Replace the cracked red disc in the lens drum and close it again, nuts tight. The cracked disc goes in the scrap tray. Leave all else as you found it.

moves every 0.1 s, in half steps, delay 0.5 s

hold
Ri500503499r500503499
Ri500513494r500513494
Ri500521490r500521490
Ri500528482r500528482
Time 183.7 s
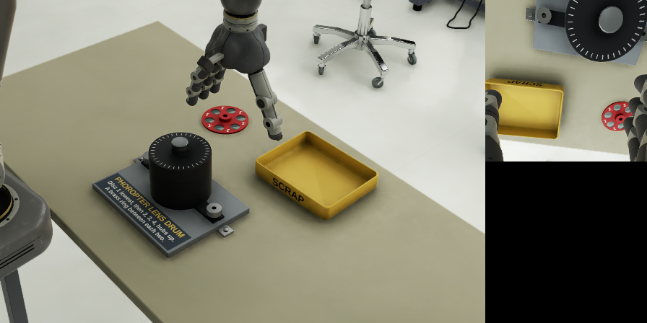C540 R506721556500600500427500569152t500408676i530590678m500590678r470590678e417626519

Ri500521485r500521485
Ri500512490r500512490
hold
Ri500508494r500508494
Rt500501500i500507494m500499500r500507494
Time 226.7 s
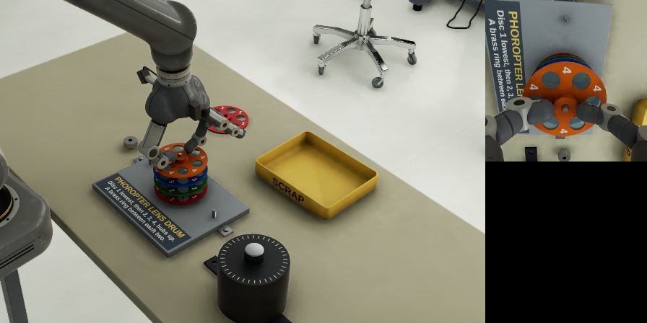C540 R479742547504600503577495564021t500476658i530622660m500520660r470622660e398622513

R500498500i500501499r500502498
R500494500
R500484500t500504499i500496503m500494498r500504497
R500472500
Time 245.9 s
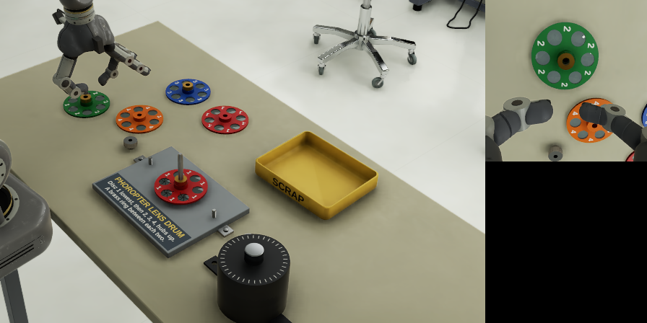C540 R432748609505600505576493564028t500473658i530622659m500525660r470617663e401623526

R561476418
R563476419r500502498
R563476419496500502500
R563476419
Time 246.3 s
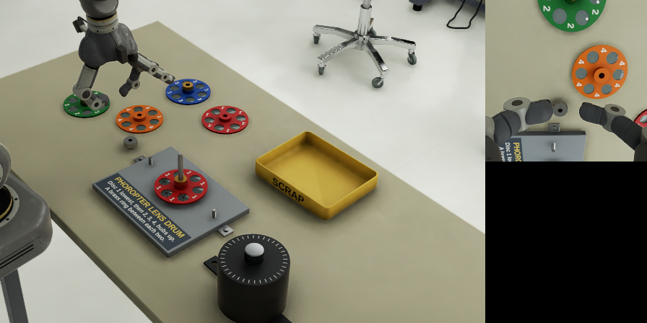C540 R446742591504600504576494564028t500473658i530622660m500525660r470622660e395622517

R561476419r500503497
R559480420496502502500
R557488426
R547506441
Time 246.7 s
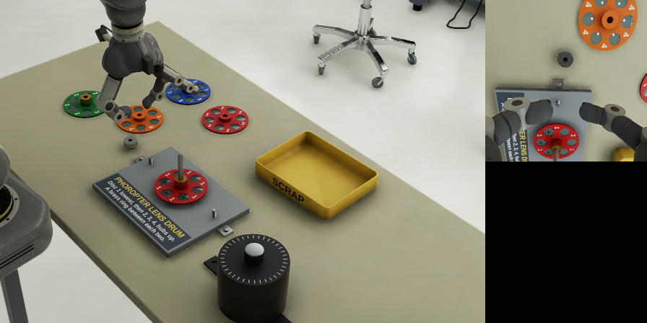C540 R460737572503600503576495565028t500473658i530622659m500525660r470623659e392622512

R532524458
R516550480
R507572495
R500580500
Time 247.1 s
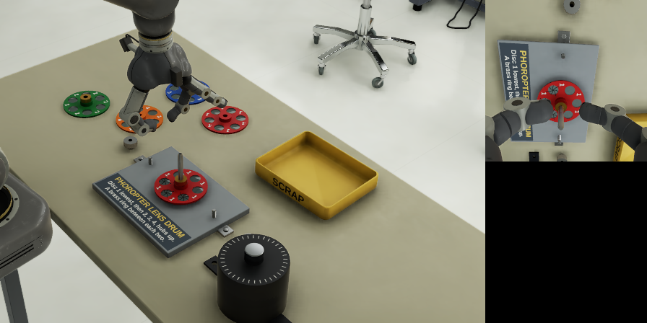C540 R473732554501600502577498564028t500473658i530622659m500525660r470622659e393622511

R498576501
R498556501
R500534500
R500516500
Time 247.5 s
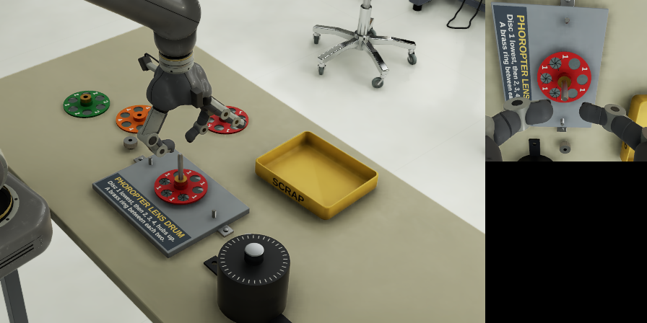C540 R479740547501600502577498564028t500473658i530622659m500525660r470622659e400622514

hold
hold
hold
R500502500t500505500i500503497m500495500r500503498
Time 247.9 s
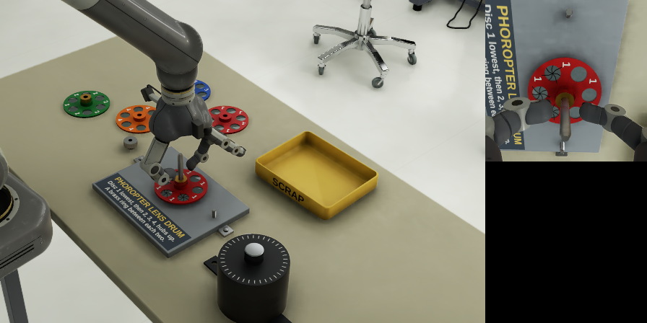C540 R479755547501600501577498564028t500473658i530622659m500525660r470622659e407623518

R500504500
hold
Rt500503500i500503497m500495500
Rt500503500m500495500
Rt500498500
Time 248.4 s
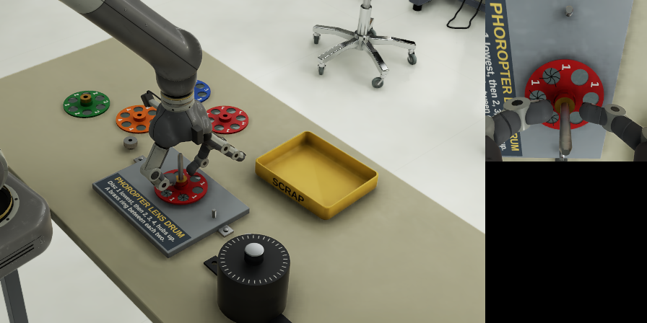C540 R479756547502600501577498564028t500473658i530622659m500525660r470622659e408623518

Rm500499500
Rt500502498i500503497m500496498r500498502
R500498500t500507497i500499501m500491495r500493506
R500494500t500510496i500495504m500487493
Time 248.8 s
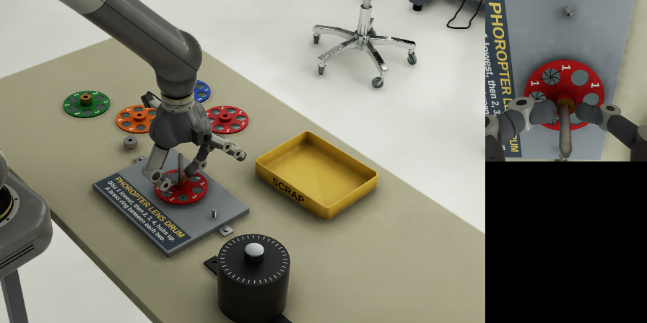C540 R479756547502600501577498564018t500478658i530621660m500519660r470624657e408623518

R500484500i500493506r500492506
R500470500i500492506m500486493r500492506
R500452500i500493505r500492506
R500436500i500495504r500492505
R499428498r500492505
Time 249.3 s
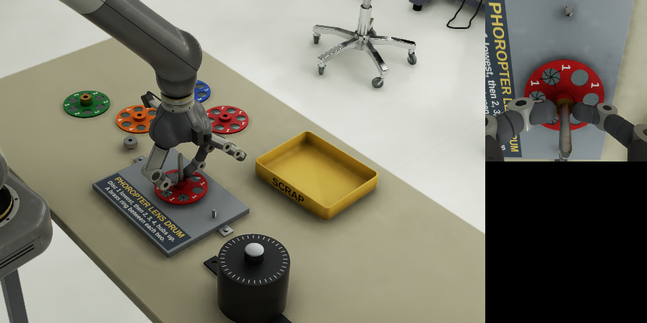C540 R479756547502600501577498564016t500477658i530619662m500517660r470621660e408623518

R501428502r500492505
R504442514r500492505
R511458530i500499500r500492505
R520478557
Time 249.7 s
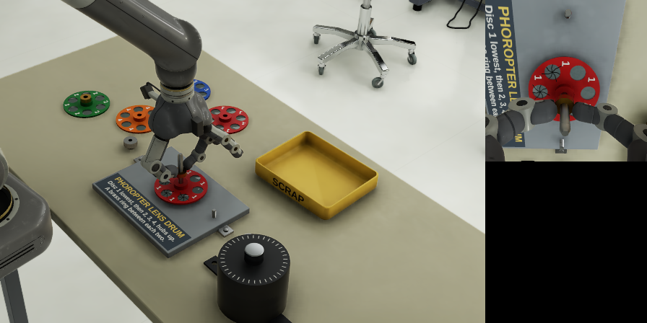C540 R479748547502600501577498564016t500478659i530609670m500517660r470612667e401622514

R526496580i500498501r500495502
R531510593i500495503r500498501
R530520596i500493504r500498500
R529532594i500495503r500497501
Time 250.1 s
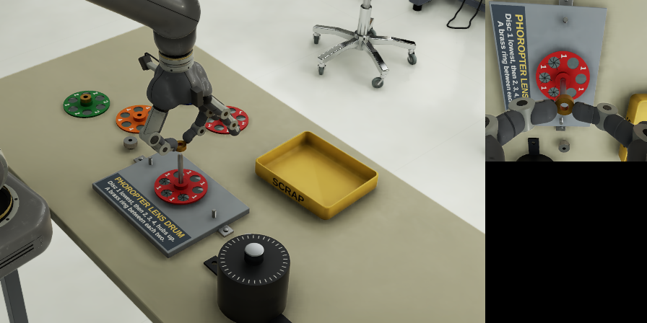C540 R480733549502600502577497564016t500478659i530609670m500517660r470603673e397622512

R531540593e568524547
R531542593i500498501
R530542591
R529542594
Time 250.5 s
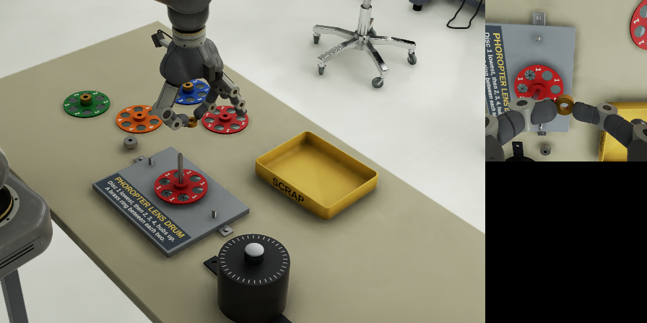C540 R486733567501600501577499564016t500478659i530605672m500517660r470597675e409624521

R530542591
R528542581t500510494i500499500
R523540569
R515532546i500498500
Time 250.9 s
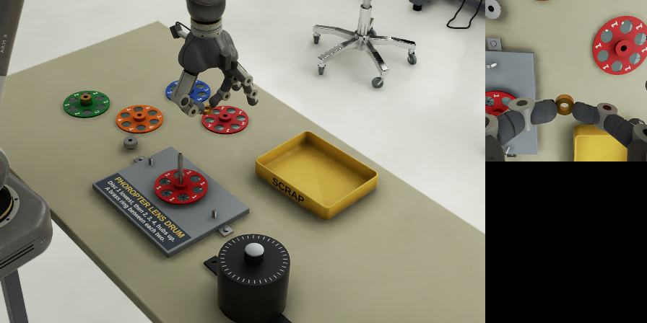C540 R492742588501600500577499564016t500478659i530601674m500517660r470595676e424630533

R510524524i500497501
R506512508
hold
hold
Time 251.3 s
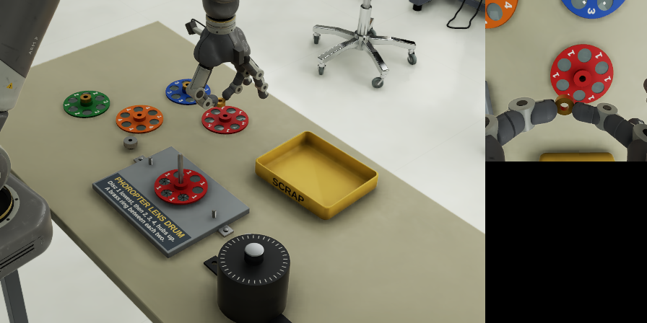C540 R499751607501600500577499564016t500478659i530599675m500517660r470594676e435639546

hold
R500490500
R499480498
R498482494
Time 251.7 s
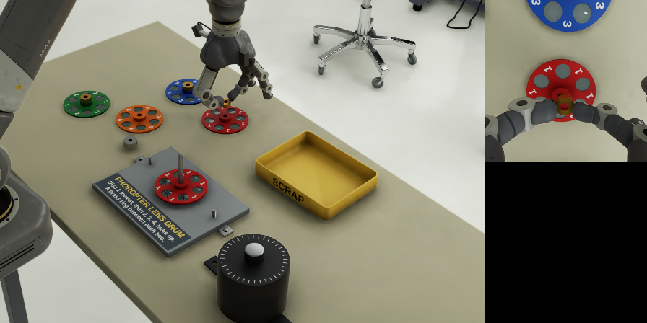C540 R500755612501600501577498564016t500478659i530596675m500517660r470594676e437642549

R498494490
R501518491
R500536496
R500538500
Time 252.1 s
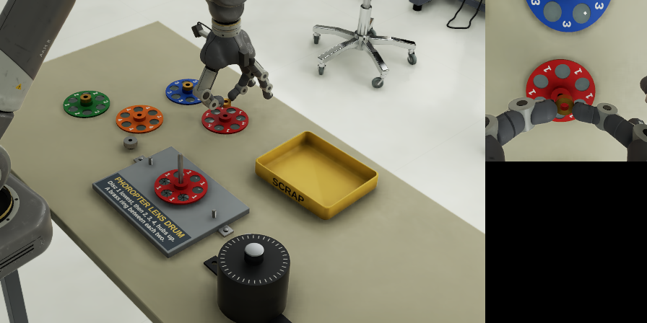C540 R500754612502600501577498564016t500478659i530596676m500517660r470594676e436641548

R500526500
R499514498
hold
hold
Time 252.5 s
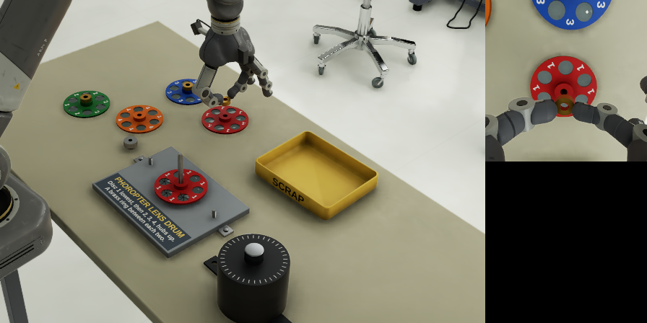C540 R500755610502600501577498564016t500478659i530596676m500517660r470594676e437641548

hold
R500500500t500505497m500493497
R500502500t500501500m500499500
R500504500t500498500m500501500
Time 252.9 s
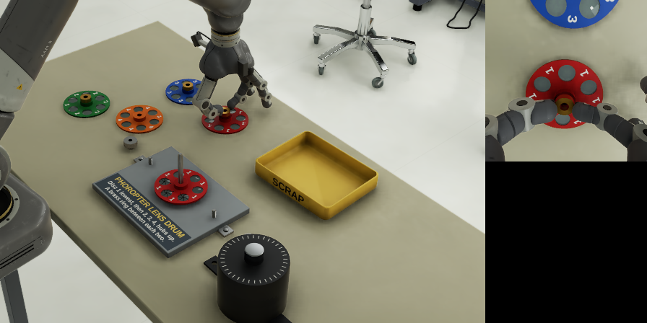C540 R500760610501600501577498564016t500478659i530596676m500517660r470594676e438642549

Rt500497500m500503500
Rt500495500m500505500
R500496500t500495500i500511494m500507500r500511494
R500486500t500497500i500517491r500519489
R499474498t500499499i500517490r500522487
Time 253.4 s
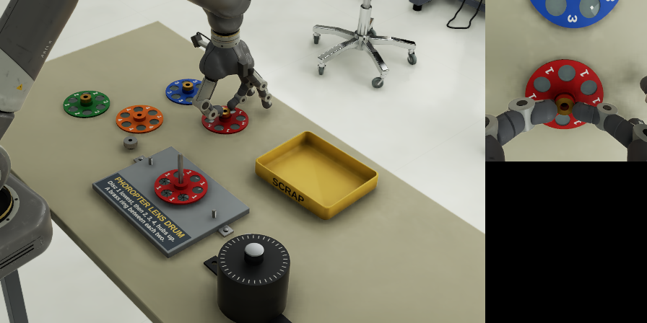C540 R500761610502600501577498564016t500478659i530596676m500517660r470594676e438643549

R496458491i500516489r500519488
R493448479i500513490r500513490
R485448454i500510492r500508494
R476456430500500500500i500506495r500503497
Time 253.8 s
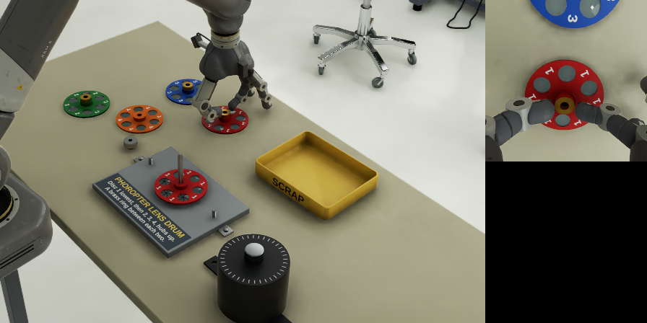C540 R500760610502600501577498564026t500473659i530600674m500522660r470599674e438642549

R473460416i500503497
R471460412500500500500r500505496
R470458410500500500500
R470458410
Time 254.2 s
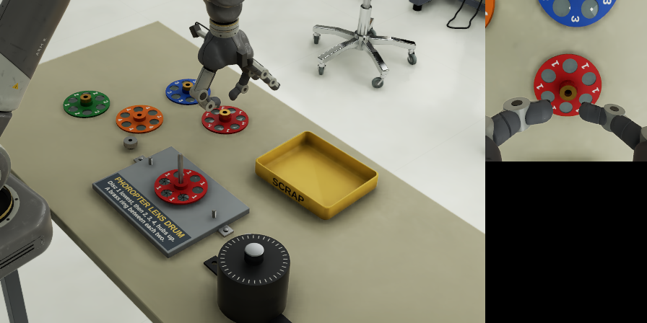C540 R499751607502600502577497564028t500473658i530620661m500525660r470621660e432637543

R470462410r500501499
R470466409500500500500
R468474405
R468482405
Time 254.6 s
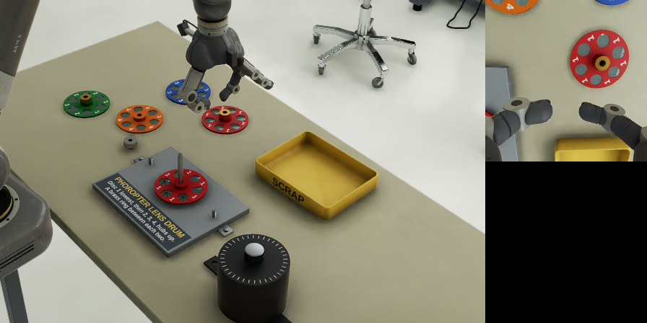C540 R493741588503600503577496564028t500473658i530624657m500525660r470622659e419628529

R471494412498500501500
R474504424
R481522445
R490542467
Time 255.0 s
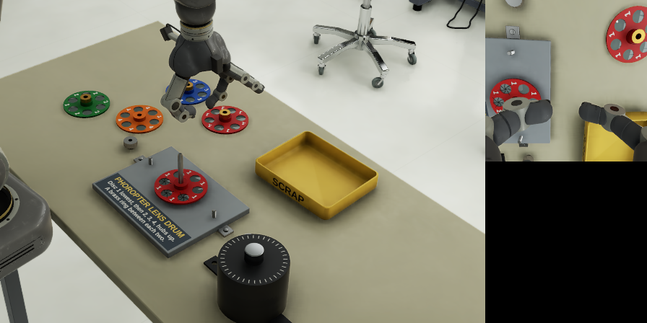C540 R486733568504600504576495564028t500473658i530624657m500525660r470625657e404623518

R498564486
R499578498500500500500
R500580500
R500572500
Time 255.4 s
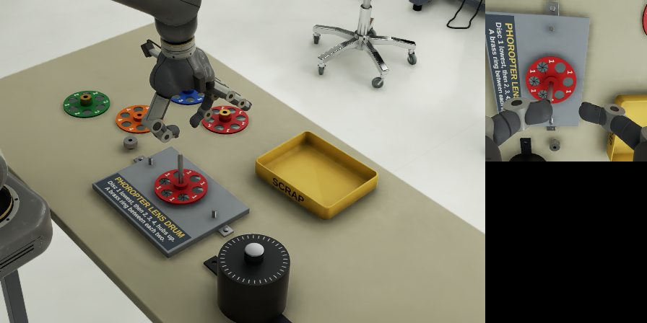C540 R480732550504600504576494564028t500473658i530624657m500525660r470625657e394622511

R500554500
R500532500
R498514501
hold
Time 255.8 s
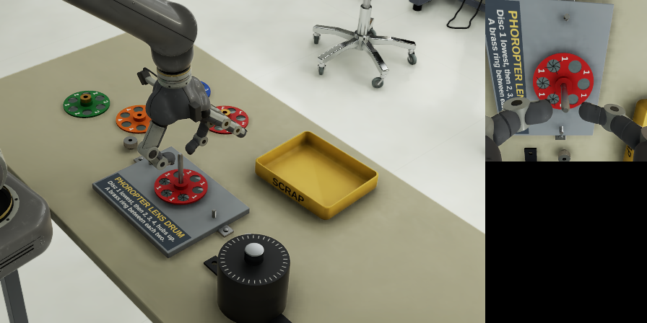C540 R479747547504600503576495564028t500473658i530624657m500525660r470625657e402622515

hold
hold
R502504499t500505500m500495500
R502506499
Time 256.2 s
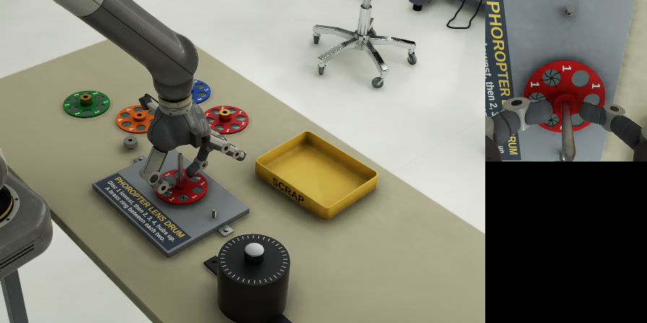C540 R479758547504600503577495564028t500473658i530624657m500525660r470625657e407623517

Rm500495500
R500502500t500499500m500495499
Rt500500499i500500501m500496498
Rt500501499i500496503m500495497r500496503
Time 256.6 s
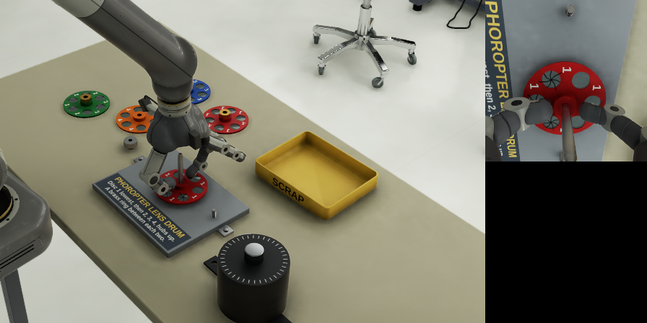C540 R479758547504600503576495564027t500473658i530624657m500524660r470625657e408623517

Rt500503499i500495505m500495498r500495504
Ri500493506r500494505
R500498500i500494505r500495504
R500494500i500497502r500495504
R500484500t500504499i500498502m500495498
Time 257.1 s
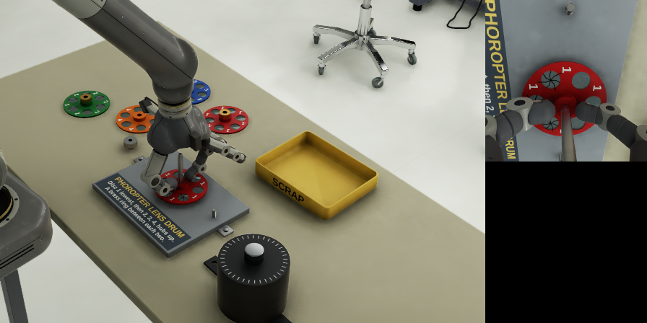C540 R479759547504600503576495564021t500475657i530625657m500519660r470625657e408623518

R500470500i500497502m500494497r500497502
R500450500t500505498i500496503m500493497r500496502
R500432500t500506498i500498501m500492497r500496503
R500426500t500506497i500497502m500491496r500496503
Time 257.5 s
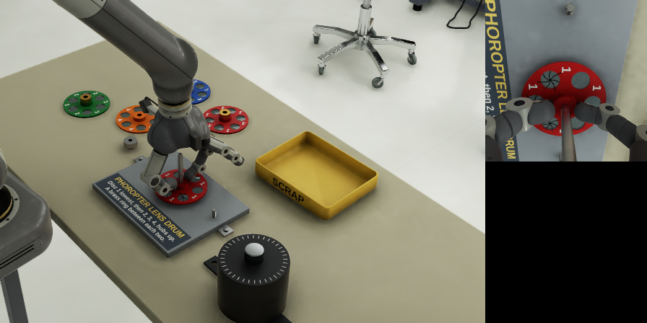C540 R479759547504600503576495564020t500476658i530617663m500519660r470618662e408623517

R501426502t500507497i500496503m500490496r500496503
R508434503500496500500i500494504m500489495r500496503
R520446507500492500500t500508496m500488494r500496502
R546468515500484500500m500487494r500496502
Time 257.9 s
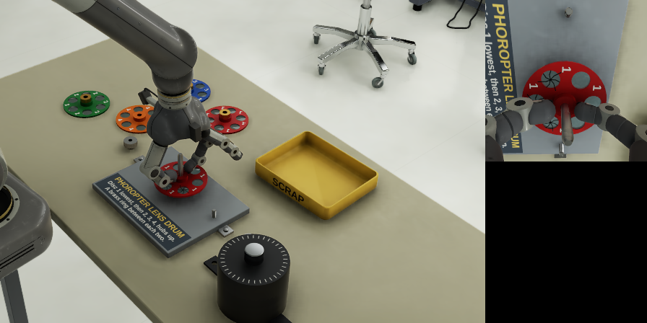C540 R479750547504600504576494564020t500476658i530614666m500519660r470613666e401622514

R570490522500474500500i500496502m500486493r500496502
R586506529501468502500t500509496i500496502r500497502
R591512531500464500500t500510495i500495503m500485492r500496502
R593522530501464497500i500495502m500484492r500496502
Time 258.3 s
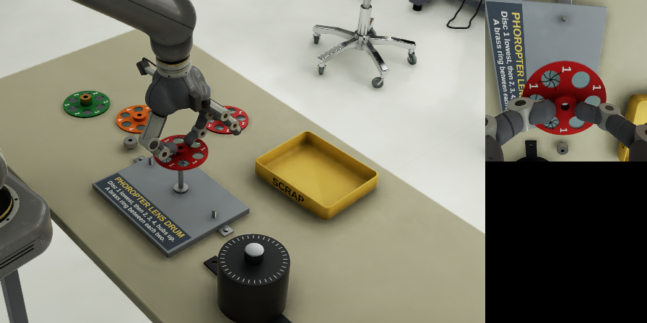C540 R480734547505600504575494566020t500476658i530610669m500519661r470609669e395622511

R593530530501464497500i500495502m500484491r500496502
R593534530502464499500t500511494i500496502m500483491r500496502
R594534532502464499500i500497502m500482490r500496502
R594534532503464497500t500512494i500497502r500496502e592546517
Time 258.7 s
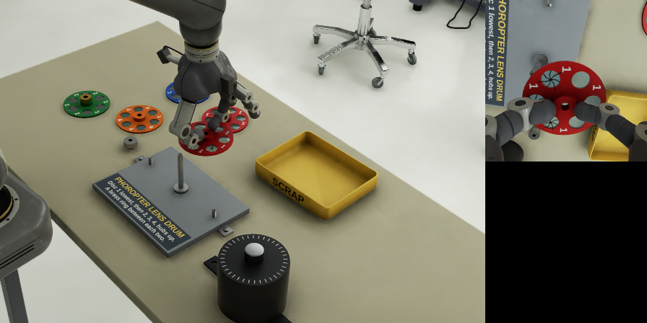C540 R496732552503600505560494580020t500476658i530605671m500519661r470605671e412624519

R593536530503464497500i500496502r500496502
R588534528503466497500
R577530528501470497500
R556522520501478497500
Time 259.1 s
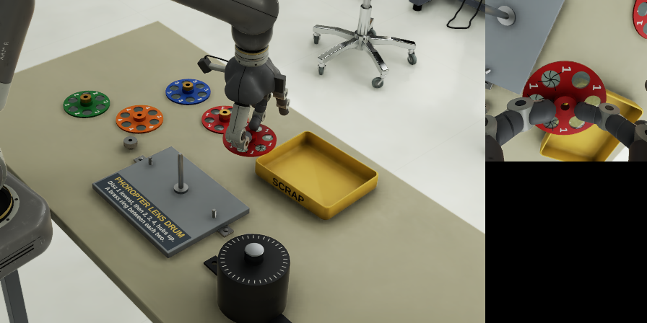C540 R517739559501600506535494594020t500476658i530600673m500519661r470600673e433632527

R533516512501488497500
R515508504501494497500
R503502501501498497500
R499498498
